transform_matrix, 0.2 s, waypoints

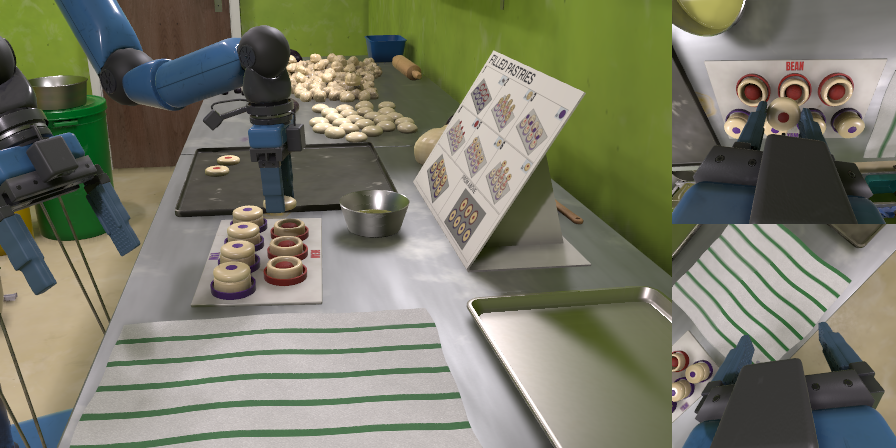R 395 -479 171, 50 -27 -82, -48 -88 0, 94. L 534 -75 92, 6 0 -100, -12 -99 0, 47. Base. Camera 681 -1099 456, -5 93 -37, 100 5 -1
right matrix: 0.724 -0.479 0.496 0.395 -0.395 -0.878 -0.272 -0.479 0.566 0.001 -0.824 0.171; gripper: 0.094
left matrix: 0.991 -0.121 0.060 0.534 -0.121 -0.993 -0.003 -0.075 0.060 -0.004 -0.998 0.092; gripper: 0.047
base: 0.000 0.000 0.000

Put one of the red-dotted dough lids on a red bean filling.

right matrix: 0.730 -0.469 0.498 0.395 -0.389 -0.883 -0.261 -0.478 0.562 -0.003 -0.827 0.171
left matrix: 0.990 -0.124 0.067 0.547 -0.123 -0.992 -0.012 -0.151 0.068 0.004 -0.998 0.084
base: 0.000 -0.001 0.000
